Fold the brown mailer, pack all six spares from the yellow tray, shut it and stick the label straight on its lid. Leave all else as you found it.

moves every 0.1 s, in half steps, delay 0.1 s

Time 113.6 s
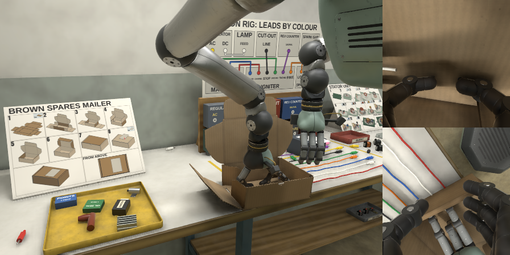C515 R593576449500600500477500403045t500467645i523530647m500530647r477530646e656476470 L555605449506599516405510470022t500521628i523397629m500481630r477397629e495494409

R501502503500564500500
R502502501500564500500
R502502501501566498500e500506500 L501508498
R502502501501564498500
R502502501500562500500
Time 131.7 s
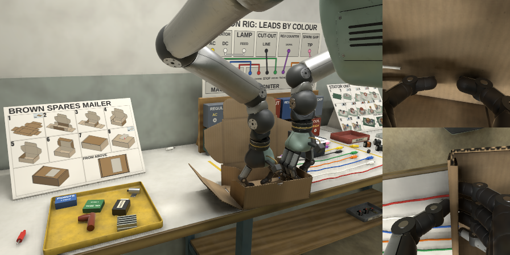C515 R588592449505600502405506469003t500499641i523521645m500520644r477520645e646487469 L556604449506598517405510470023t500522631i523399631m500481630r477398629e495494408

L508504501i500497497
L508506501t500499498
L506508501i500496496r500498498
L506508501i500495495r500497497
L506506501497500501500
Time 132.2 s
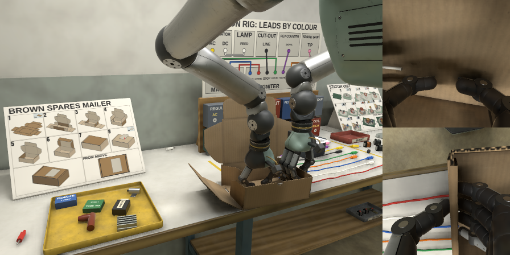C515 R588592449506600502405506469003t500499641i523521645m500520644r477520645e646487469 L557604449507598517405512470022t500521629i523401632m500481630r477399631e495495408

Li500494494
Li500494493
Li500493493
Li500493492
L506506501t500500501i500493492
Li500493491
L508508501i500493491
Lt500501502i500493491
Lt500502502i500493490
Li500492489
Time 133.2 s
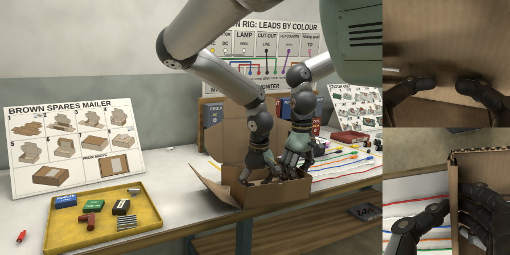C515 R588592449506600502405506470003t500499641i523521645m500520644r477520645e646487469 L556605449507598516405511470021t500520627i523400631m500481630r477398630e495495408

Lt500502503i500491488
Li500490487
R503516497500500500500t500512494i500493499m500494499r500494499 Lt500503503i500489486
R503506497497500507500t500502499i500499500m500499500r500499500 Lt500503504i500488485
R503498497496500509500t500499500i500501500m500501500r500501500 Lt500504504i500488484
R503496497498500506500 L510508502i500487484
R501496498i500501500m500501500r500501500 Lt500505505i500487483
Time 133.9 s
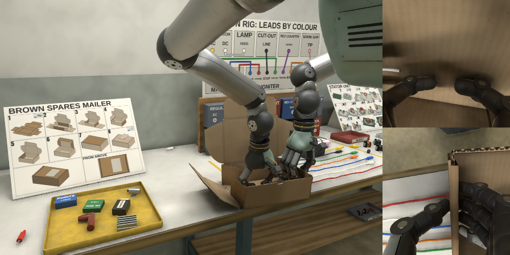C515 R589591449501600500405501469007t500497642i523521645m500521645r477521645e651487469 L557605449506599516405511470020t500518627i523398630m500481630r477397629e496495408

R499496497t500501499m500502500r500502500 Lt500506505i500487484
R499492497t500498499i500504500m500504500r500504500 L503506497t500507505i500488484
R499486497t500488500i500509501m500509501r500509501 Li500488484r500500501
R503478499t500477500i500513501m500513501r500513501 L503508497t500508505i500489486
R506468501t500471500i500514501m500514501r500513501 Lt500509506i500490486r500501501
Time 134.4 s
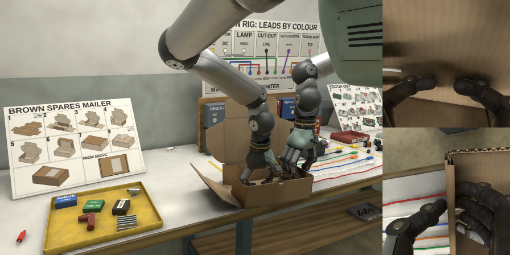C515 R589589449500600500405500469019t500490643i523527645m500527645r477526646e652486469 L557605450506599516405510470019t500518627i523397629m500481630r477396628e496495409

R510462502t500480502i500509501m500509501 L503510497501498498500i500490486
R512462503t500490502i500504501r500504501e511470505 Lt500510506i500490486r500499499
R514468504i500500501m500500501r500500501e508464506 Lt500511506i500490486
R514478502i500498500e509470504 Li500490486
R514488502i500497500m500498500r500497500e510478502 Lt500512506i500490486
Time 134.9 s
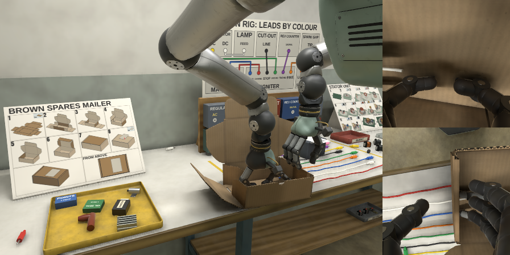C515 R592580450500600500405500469052t500468645i523537647m500537647r477536647e655479470 L557605450506598517405510470019t500518627i523397629m500481630r477399630e496495409

R512496503m500497500 Lt500512507i500490486
Ri500497500m500497500r500497500 Lt500513507i500490486
Ri500497500m500497500r500497500 Lt500513507i500490486
Ri500497500m500497500r500497500 Lt500514507i500490486
R501500498i500497500m500497500 Li500490486
Rm500497500 Lt500515507i500488484
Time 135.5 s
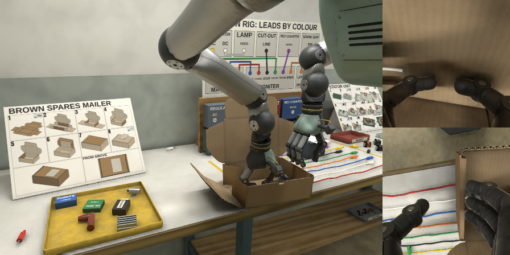C515 R594579451500600500405500469048t500468645i523533647m500533647r477532647e657476470 L558605450506598517405511470020t500519628i523398630m500481630r477398630e496495409

Li500488484
L499510497i500488484
R498500499 Li500488484
Lt500514507i500488484
Lt500514508i500488484
Li500488484
Li500488484
R501500498 Li500488484
R503500499500502500500 Li500488484
R506498501500504500500 Li500488484
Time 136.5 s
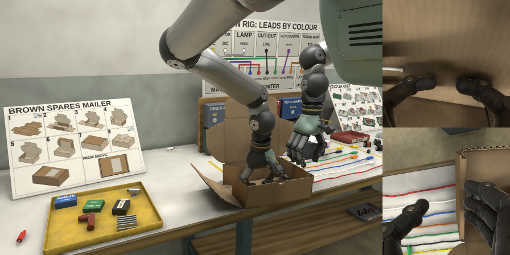C515 R594579450500600500405500469045t500468645i523531647m500531647r477531647e656476470 L558605450505599516405510470022t500521628i523398630m500481630r477398630e497495409

R506500501 Li500488484
R503506499 Li500488484
R501508498 Li500488484
R501508498 Li500488484
R500510500 Li500488484
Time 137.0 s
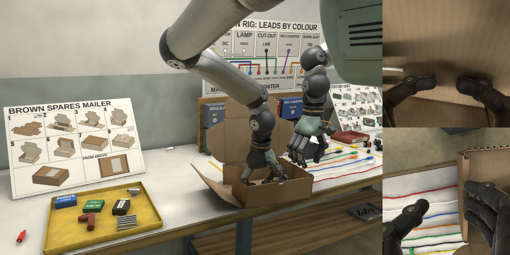C515 R595580451500600500404500471045t500468645i523531647m500531647r477531647e658477470 L558605450505599516405510470022t500521629i523398630m500481630r477398630e497495409

R500512500 Li500488484
R499514497r500499500 Li500488484
R501520498 L499512497500498500500i500488484
R501524498 L499512497499498502500i500488484
R503530499m500503501r500501500 L501512498499500502500i500488484
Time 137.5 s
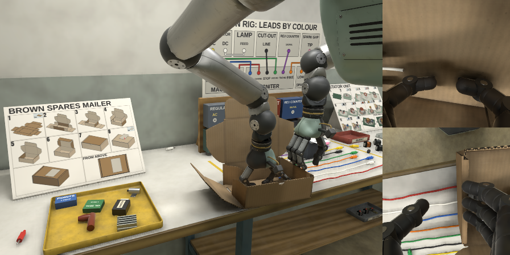C515 R594582451499600500404499471043t500468645i523528646m500528645r477530646e658478469 L558605450505599516405509470022t500521629i523398630m500481630r477398630e497495409

R504534500i500504502m500504502 L501512498497500501500i500489486
R506536501i500506503m500506503r500503501 L501514498497500501500t500512506i500488484
R508538501i500507504m500508504r500504502 L501514498498500504500i500489486
R508540501i500508504m500509504r500505502 Li500490486
Ri500510505m500510505r500506503 Lt500511505i500490486
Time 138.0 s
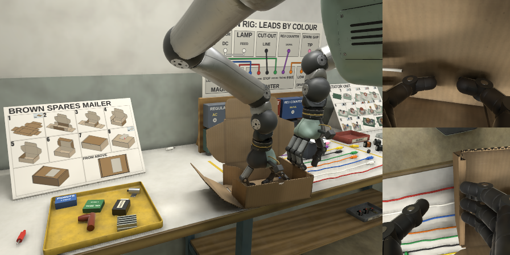C515 R593583450497600499404497471040t500468645i523526644m500526644r477527645e659479469 L557605450502599515405507470023t500522630i523397629m500481630r477398630e499495410

Ri500511505m500511505r500507503 Li500490486
Ri500512505m500513506r500508503 L503514499499500502500t500510505i500490486
Ri500513506m500514506r500509503 Li500490486
Ri500514506m500514506 Lt500510504i500490486
Ri500515506m500516506r500504501 Li500490486
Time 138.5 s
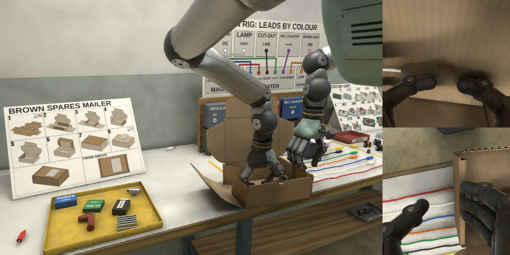C515 R593583450496600498405496471040t500468645i523526645m500526644r477531647e660479469 L557605450502599515405507470023t500522629i523397629m500481630r477398630e499495410

Rt500502500i500509505m500510505r500497499 Lt500509504i500490486
R507524499502502494500t500505500i500500503m500500503r500492499 L503506499i500490486
R502502496501500498500t500509500i500497502m500498502r500489499 L501498498i500490486
R500488496t500506500i500496501m500496501r500488499 L492484492t500508504i500490486
R496478494t500506500i500494500m500495500r500493499e480482507 L482468486502498501500t500506503i500490486
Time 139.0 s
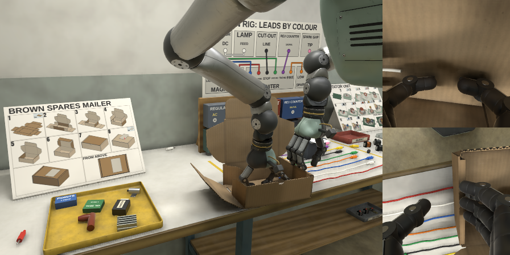C515 R593582450495600497405494471036t500471645i523525647m500525647r477529647e662479469 L557605450502599515405506470025t500523630i523397628m500481630r477398630e499495410

R479480489504502495500t500505500m500495500r500494500e455482509 L468444473t500501500i500497496
R461492484506502492500t500506498i500496499m500497499r500498499e433498510 L458424467502500496500t500496499i500505505
R466514488t500501500i500499500m500499500r500499500e438514504 L457414469501502494500t500493497i500506507
R481532494502500496500t500501500m500499500r500499500 L458410471501502492500t500493497
R496542498501500498500r500499500 L453414473501502492500
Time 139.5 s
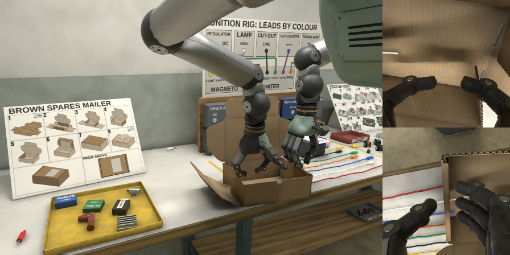C515 R588581449499600500404499471023t500479644i523519647m500519646r477520646e651478470 L549589444504599516405509470027t500526631i523396628m500481630r477398630e485485405

R503540499t500501500 L440428472499504493500i500501500e428448443
R503536499r500499500 L423446471496504494500e429454433
R501530498 L409466470494502493500e434466424
R499520497 L401478471492502492500i500499500e439480418
R499508497 L401482473493504495500i500500501e449486420
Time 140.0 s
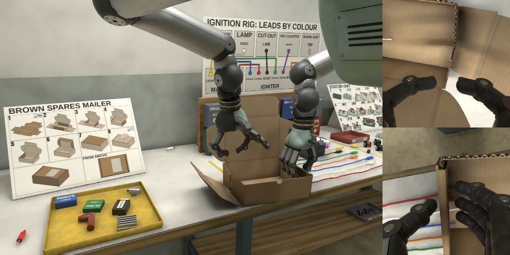C515 R587591449500600500404500471022t500479645i523519647m500519647r477519647e648484470 L530571436511598515405515472022t500521629i523398629m500481630r477398630e466472388

L399480472493504495500i500500501e456478420
L401482471493504495500
L403480474493502495500
L407480473493502495500
L422484478495502496500i500499499
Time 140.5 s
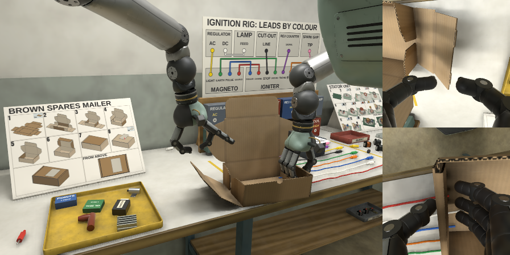C515 R587592448500600500404500471022t500479645i523519647m500519647r477519647e648485469 L503566429517598509405519474022t500521629i523398630m500481630r477398630e454467365

L442488482496502498500
L470494489
hold
Li500498498
hold
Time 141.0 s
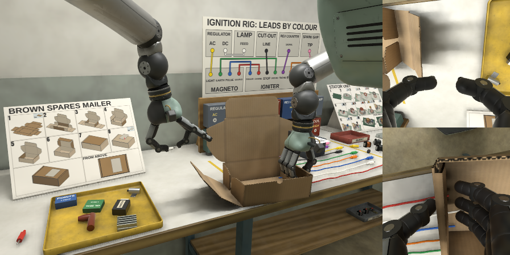C515 R587592448500600500404500471022t500479645i523519647m500519647r477519647e648485469 L490563425519598506405520475022t500521629i523399631m500481630r477398630e452466357

hold
hold
hold
L504498500
hold
hold
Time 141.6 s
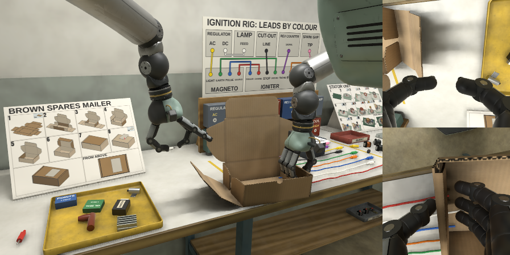C515 R587592448500600500404500471022t500479645i523519647m500519647r477519647e648485469 L490563425519598506405520475022t500521629i523399631m500481630r477398630e452466357

hold
Rt500503500i500496500m500497500r500497500
Rt500505500i500494500m500495500r500495500
Ri500494500m500495500r500495500
Rt500505500i500494500m500495500r500495500
Rt500505500i500494500m500495500r500495500
Rt500505500i500494500m500495500r500495500
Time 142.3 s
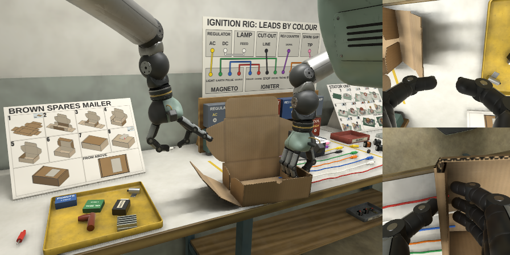C515 R587592448500600500404500471013t500483645i523514647m500514647r477514647e648485469 L490563425519598506405520475022t500521629i523399631m500481630r477398630e452466357

Rt500501500i500494499m500495500r500495500
Rt500499500i500499499m500494500r500495500
Rm500499500r500495500
Rt500504499i500497499m500498499r500499500
Rt500516494i500491497m500494497r500495497
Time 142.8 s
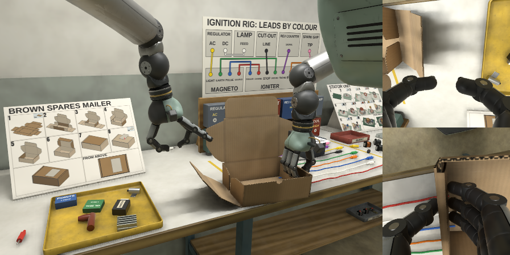C515 R587592448500600500404500471008t500483646i523510647m500509647r477508647e648485469 L490563425519598506405520475022t500521629i523399631m500481630r477398630e452466357

Rt500525488i500486495m500488495r500490495
Rt500528485i500484493m500486493r500487493
Rt500526485m500486493
Rm500485493r500486493
Ri500484493r500487494
hold
R503498499
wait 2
R487498501500498500500
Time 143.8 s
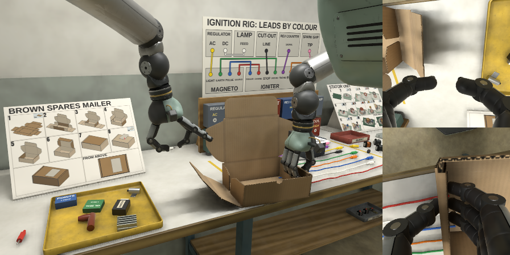C515 R587592449500600500404500471003t500487645i523509647m500508646r477508646e648485469 L490563425519598506405520475022t500521629i523399631m500481630r477398630e452466357

R468498504500496500500
R454498506500494500500
R445500507500492500500
R445500507502492501500
R445498507502494501500
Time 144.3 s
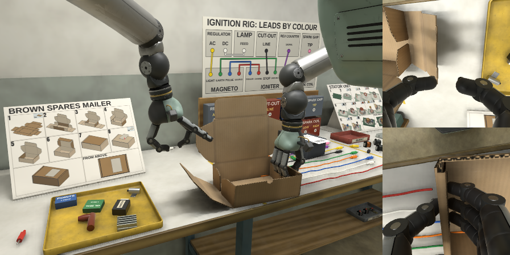C515 R578592450500600499405500467003t500487645i523508647m500508646r477508646e640485469 L490563425519598506405520475022t500521629i523399631m500481630r477398630e452466357

R445498507500494500500
R447498508500494500500
R452498506500494500500e449496491
R461500505502494501500
R480498502
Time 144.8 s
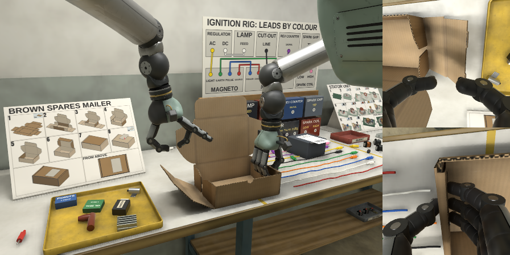C515 R563592452500600499408500462003t500487645i523508647m500508646r477508646e626486467 L490563425519598506405520475022t500521629i523399631m500481630r477398630e452466357

R496498500
hold
hold
hold
hold
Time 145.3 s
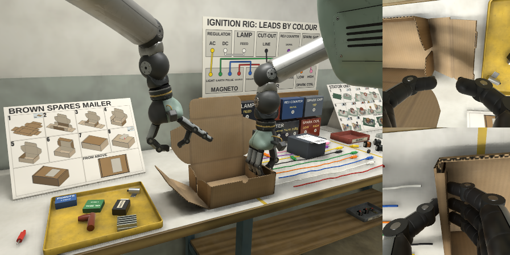C515 R560592452500600500408500460003t500487645i523508647m500508646r477508646e623486467 L490563425519598506405520475022t500521629i523399631m500481630r477398630e452466357

Lt500502503i500499499m500498503r500500499
Lt500513511i500506504m500486511r500506505
Rt500525486i500484492m500486494 Lt500531518i500514510m500466518r500515511
Lt500544515i500521513m500457514r500521513
Lt500544506m500462506r500516509
Lt500527500
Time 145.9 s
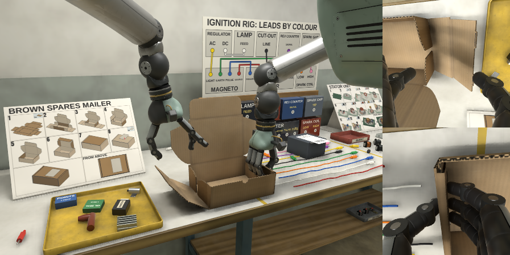C515 R560592452500600500408500460003t500487645i523508647m500508646r477508646e623486467 L490563425519598506405520475090t500553648i523419645m500445649r477419645e452466357

Lt500516497i500500499m500487498r500500499
hold
Li500496497r500496497
L496500494499498497500t500498499i500503498m500503499r500503498
L484504487500496496500t500493500i500506498m500507500r500506498
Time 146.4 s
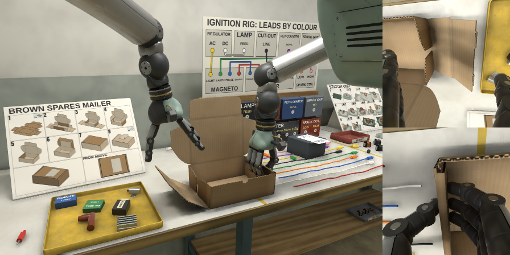C515 R560592452500600500408500461003t500487645i523508647m500508646r477508646e623486467 L490563425519598506405520475126t500575645i523427649m500427647r477427649e452466357

L474506480502496494500t500490500i500509498m500510500r500509498
L469508476502494494500t500489500i500507498m500510500r500507498
L467508475502494494500t500491500i500507499m500511500r500507499
L469506476502494494500t500492499i500508499m500510499r500508499
L469506476503494493500t500494499i500510499m500511499r500510499e494498467
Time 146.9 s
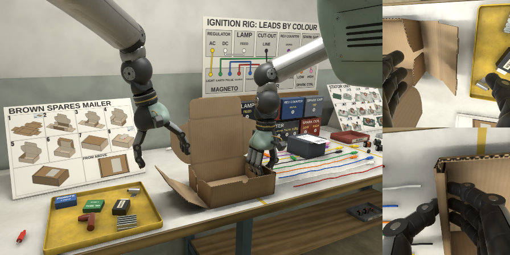C515 R560592452500600500408500461003t500487645i523508647m500508646r477508646e623486467 L482566420524597508408526470102t500562646i523440647m500442647r477440647e450467348

L470508479503494493500t500494500i500511500m500511500r500511500
L469508476502494494500t500494500i500511500m500511500r500511500
L470508474502494494500t500493500i500511500m500511500r500511500
L469508476502494494500t500492500i500512500m500512500r500512500
L470512479503494493500t500491500i500512500m500512500r500512500
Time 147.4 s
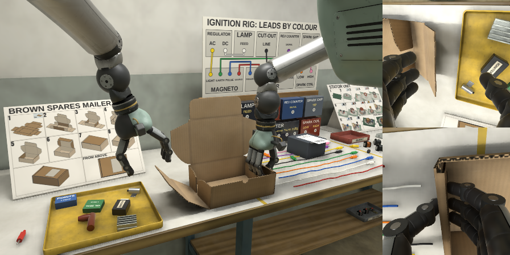C515 R560592452500600500408500461003t500487645i523508647m500508646r477508646e623485467 L473568414530595512412532466078t500554645i523455647m500458646r477455647e449468338

L476520481503494493500t500490500i500512500m500512500r500512500
L483530484502496494500t500490500i500512500m500512500r500512500
L495538491502496494500t500490500i500512500m500512500r500512500
L508544497502498494500t500490500i500512500m500512500r500512500
L517546505502500494500t500489500i500512500m500505500r500512500
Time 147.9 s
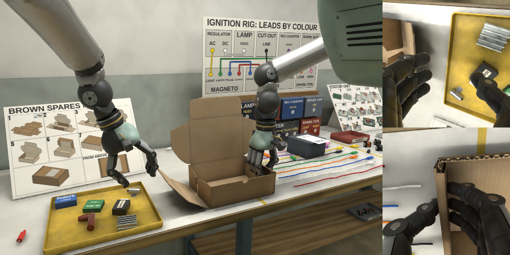C515 R560592452500600500408500461003t500487645i523508647m500508646r477508646e623485467 L469576410535592516416539463048t500541645i523473647m500475647r477473647e450470334

L526548511502500494500t500489500i500505500m500505500r500505500
L542550520505500493500t500488500i500505500m500504500r500505500
L565546532507500490500t500487500
L579526540509500484500t500493500i500501500m500501500r500501500e505524544
L580498543509500480500t500493498i500505499m500504499r500505499
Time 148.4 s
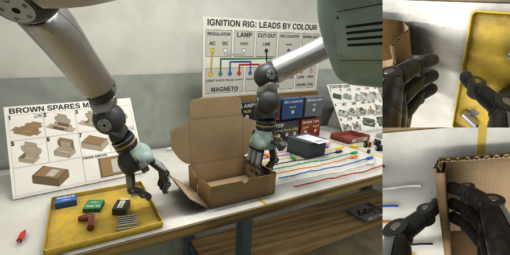C515 R560592452500600500408500461003t500487645i523508647m500508646r477508646e623485467 L480589416543588519419547465025t500525645i523482647m500483647r477482647e450477341

L574478540509500480500t500486494i500509497m500508497r500509497
Ri500483492 L568472534510500481500t500483493i500510497m500510497r500510497
L562474529510498482500t500488495i500506498m500506498
L557478524507500483500t500495499i500501500m500501500r500501500
L550484519505500489500t500508505i500490503m500492503r500492503
